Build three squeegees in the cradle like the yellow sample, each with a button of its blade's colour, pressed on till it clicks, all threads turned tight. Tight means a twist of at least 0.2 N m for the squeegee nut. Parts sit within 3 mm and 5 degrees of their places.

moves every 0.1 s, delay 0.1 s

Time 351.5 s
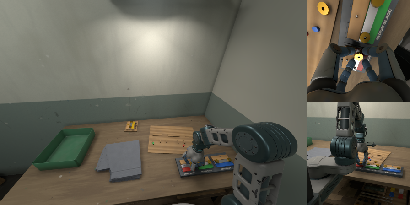C532 R565677343500600499480499402034t500474657i527500657m500527657r473500657e573559296

hold
hold
hold
R500500500500501500500t500504500i496500500m500496500r504500500
R500500500500503500500
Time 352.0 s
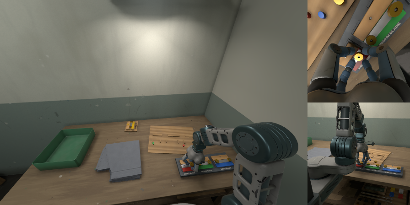C532 R565677343500600500491500400034t500474657i527500657m500526657r473500657e573558296

R500500500500506500500t500504500
R500500501500510500500t500504500i496500500m500496500r504500500
R500500501500517500500t500504500i496500500m500496500r504500500e501502498
R500500500500526500500t500504500i496500500m500496500
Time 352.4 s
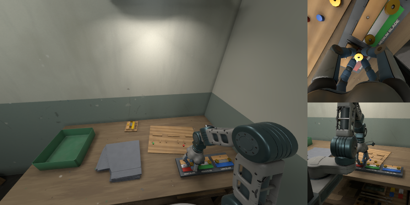C532 R565677343500600500479500402024t500479657i522500657m500522657r478500657e573559295

R500500499500539500500t500504500i496500500m500501500r504500500
R500500500500551500500t500501500i499500500m500499500r501500500
R500500500499557500500t500508496i489500494m500488494r511500494
R500500499499558500500t500515492i477500487m500475487r522500488
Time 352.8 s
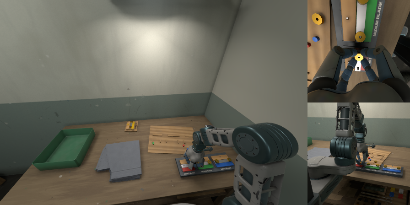C532 R565677343500600500434500425021t500481658i520500658m500522658r480500658e573559295

R500500500500558500500t500520488i470500481m500469481r529500481
R500500500500558500500
R500500500500558500500t500518489i472500482m500471482r527500483e501502498
R500500500500558500500
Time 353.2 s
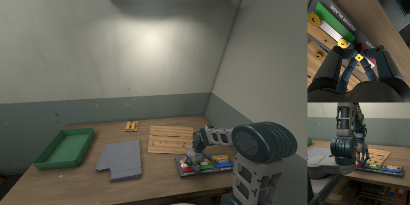C532 R565678343500600500401500511017t500483656i518500656m500519657r482500656e573559296

R500499500500558500500
R500500501500558500500
R500500500500558500500
R500500499500558500500
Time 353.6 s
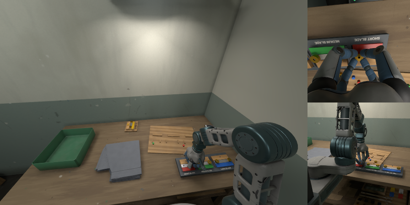C532 R565678343500600500435500576017t500483656i518500656m500519657r482500656e573559295

R500500500500558500500
R500500501500558500500
R500500500500558500500e500501500
R500500500500558500500
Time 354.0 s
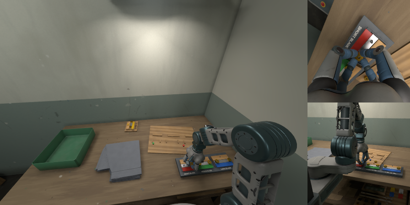C532 R565678343500600500514500599017t500483656i518500656m500519657r482500656e572558296

R500500500500558500500
R500500500500558500500
R500500500500558500500
R501500500500559500500e502502497
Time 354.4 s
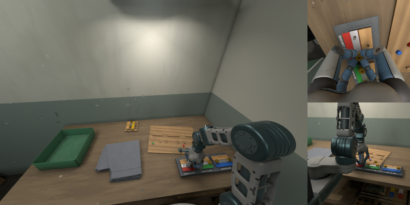C532 R564678343501600500589500546017t500483656i518500656m500519657r482500656e572558297

R500500500500558500500
R501499499501558500500
R500500500501558500500
R500500500500558500500
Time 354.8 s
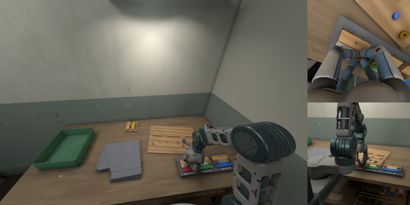C532 R565678343501600500593500463017t500483656i518500656m500519657r482500656e573559296

R500500500500558500500
R500500500500554500500
R500500500500535500500
Rt500517491i472501482m500471481r527501483
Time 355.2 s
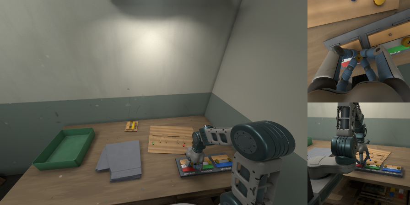C532 R565678343500600500545500411017t500483656i518500656m500519657r482500656e572558297

hold
hold
R500499500500498500500t500509496i485500492m500484492r514500493
R500499500500495500500t500501500i499500500m500501500r499500500
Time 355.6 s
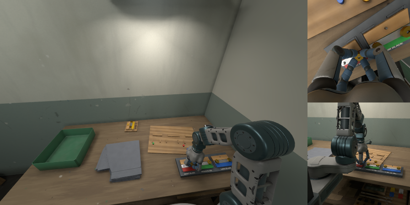C532 R565678343500600500534500406017t500483656i518500656m500519656r482500656e572558297

R500499500500488500500t500498500i502500500m500502500r498500500
R500499500500479500500t500496500i504500500m500504500r496500500
R500499500500463500500t500496499i504500499m500504499r496500499
R500500500500449500500m500503500
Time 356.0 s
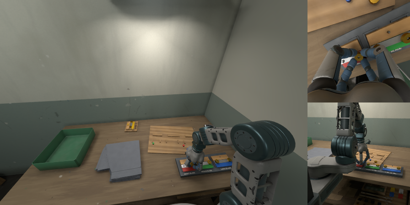C532 R565678343500600500556500417024t500479657i521500657m500522657r479500657e572558297

R500500500500443500500t500497500i503500500m500503500r497500500
R500500500500441500500t500497501i503500501m500502501r498500501
R500500500500441500500t500497501r498500501
R500500500500441500500i502500501r498500501
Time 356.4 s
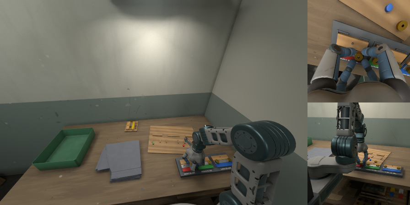C532 R565678343501600500599499486031t500476657i525500657m500525657r475500657e572558296

R500500500500441500500e502503496
R500500500500441500500m500501500
R500500499499441500500
R500500501499441500500t500499500
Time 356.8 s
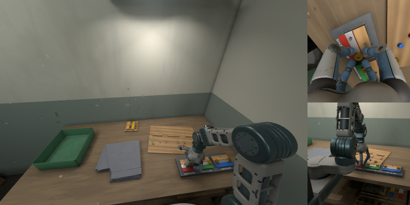C532 R565678343500600501582499558032t500474657i526500657m500526657r474500657e572559296

R500500501500441500500
R500500499500441500500
R500500500500441500500
R500500501500441500500
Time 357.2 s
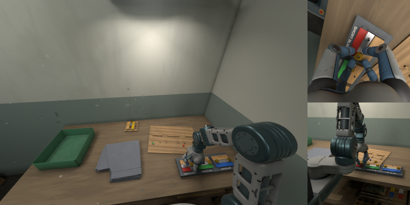C532 R565678343500600500498500600034t500473657i526500657m500527657r474500657e573558296

R500500500500441500500
R500500499500441500500
R500500500500441500500
R500500500500441500500e501502498
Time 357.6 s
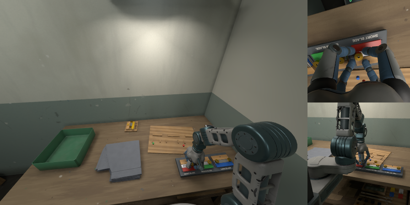C532 R565678343500600500422500563034t500473657i526500657m500527657r474500657e573558296

R500500500500441500500
R500499500500441500500
R500500501500441500500
R500500500500441500500
